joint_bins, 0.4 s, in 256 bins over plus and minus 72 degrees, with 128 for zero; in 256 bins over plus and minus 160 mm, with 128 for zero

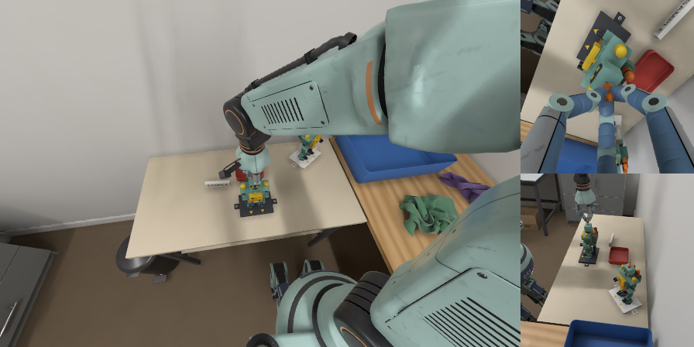R joints -34 2 118 -11 49 32, 327 205 243, 8 -1 -100, 99 14 8, 0, tips 0 -7 146, 9 6 147, -2 0 144. Torso joints 251. Base. Camera 42 206 705, 53 -3 -85, -6 -100 0

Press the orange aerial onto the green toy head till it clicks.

134 127 129 139 126 115 0 128 128 128 128 128 128 128 128 128 128 128 128 128
